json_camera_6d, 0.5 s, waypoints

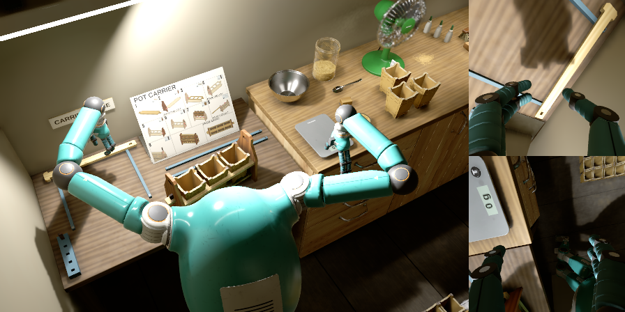R 389 16 1685, 3 67 74, 34 69 -64, 126, tips 0 -76 146, 12 74 147, -12 74 147. L -533 -38 1771, -13 60 79, -84 -49 24, 48, tips 0 33 146, 12 -32 146, -12 -31 146. Base. Camera 1443, -2 -66 -75
{"right": {"position": [0.389, 0.016, 1.685], "rotation": [0.942, -0.267, 0.205, 0.335, 0.694, -0.637], "gripper": 0.126, "thumb": [0.000, -0.076, 0.146], "index": [0.012, 0.074, 0.147], "middle": [-0.012, 0.074, 0.147]}, "left": {"position": [-0.533, -0.038, 1.771], "rotation": [-0.535, 0.630, -0.563, -0.836, -0.493, 0.242], "gripper": 0.048, "thumb": [0.000, 0.033, 0.146], "index": [0.012, -0.032, 0.146], "middle": [-0.012, -0.031, 0.146]}, "base": [0.000, 0.000, 0.000]}

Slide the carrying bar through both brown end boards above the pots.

{"right": {"position": [0.389, 0.015, 1.685], "rotation": [0.942, -0.267, 0.205, 0.335, 0.694, -0.637], "gripper": 0.126, "thumb": [0.000, -0.076, 0.146], "index": [0.012, 0.074, 0.147], "middle": [-0.012, 0.073, 0.147]}, "left": {"position": [-0.581, -0.039, 1.832], "rotation": [-0.842, 0.420, -0.339, -0.537, -0.712, 0.452], "gripper": 0.048, "thumb": [0.000, 0.033, 0.146], "index": [0.012, -0.032, 0.146], "middle": [-0.012, -0.032, 0.146]}, "base": [0.000, 0.000, 0.000]}
